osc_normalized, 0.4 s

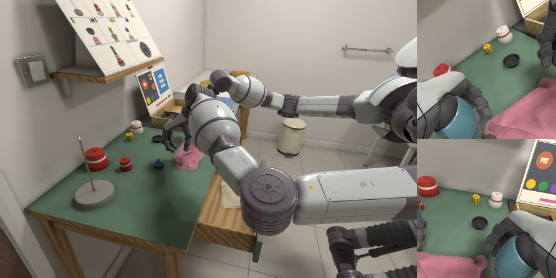R 898 -224 887, -3 36 -93, 98 -19 -11, 56, tips 21 20 153, 30 96 155, 6 97 154. L 901 -57 870, -12 0 -99, -99 0 12, 32, tips 21 -32 153, 30 -84 155, 6 -85 154. Base. Camera 611 691 1359, 19 -85 -49, -97 -24 3

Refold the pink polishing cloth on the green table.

[-0.055, 0.060, 0.037, -0.146, -0.062, 0.409, 0.03, 0.000, 0.000, 0.000, 0.000, 0.000, 0.000, 0.000, 0.000, 0.000, -0.169, 0.083, 0.077, -0.001, -0.188, 0.001, 0.45, 0.000, 0.000, 0.000, 0.000, 0.000, 0.000, 0.000, 0.000, 0.000, 0.000, 0.000, 0.000]
